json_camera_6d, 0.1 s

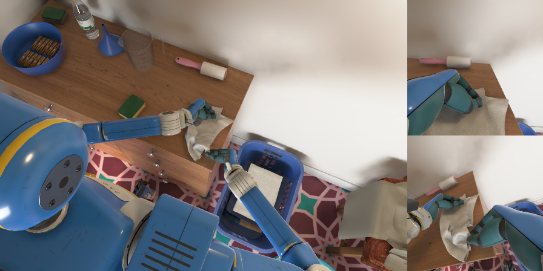R 23 62 985, -80 -16 58, 59 -41 69, 0, tips 15 39 126, 16 53 126, 6 45 63. L 39 -80 1083, 69 32 65, -8 93 -37, 0, tips 14 -42 123, 17 -49 125, 6 -45 63. Base. Camera 1791, 2 -37 -93
{"right": {"position": [0.023, 0.062, 0.985], "rotation": [-0.128, -0.897, -0.423, 0.593, -0.411, 0.692], "gripper": 0.000, "thumb": [0.015, 0.039, 0.126], "index": [0.016, 0.053, 0.126], "middle": [0.006, 0.045, 0.063]}, "left": {"position": [0.039, -0.080, 1.083], "rotation": [0.716, -0.205, -0.668, -0.080, 0.926, -0.369], "gripper": 0.000, "thumb": [0.014, -0.042, 0.123], "index": [0.017, -0.049, 0.125], "middle": [0.006, -0.045, 0.063]}, "base": [0.000, 0.000, 0.000]}

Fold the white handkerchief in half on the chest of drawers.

{"right": {"position": [0.020, 0.068, 0.983], "rotation": [-0.086, -0.924, -0.372, 0.600, -0.346, 0.721], "gripper": 0.000, "thumb": [0.016, 0.054, 0.121], "index": [0.018, 0.039, 0.121], "middle": [0.006, 0.045, 0.063]}, "left": {"position": [0.037, -0.080, 1.088], "rotation": [0.721, -0.204, -0.662, -0.077, 0.926, -0.370], "gripper": 0.000, "thumb": [0.021, -0.079, 0.101], "index": [0.025, -0.011, 0.099], "middle": [0.006, -0.045, 0.063]}, "base": [0.000, 0.000, 0.000]}
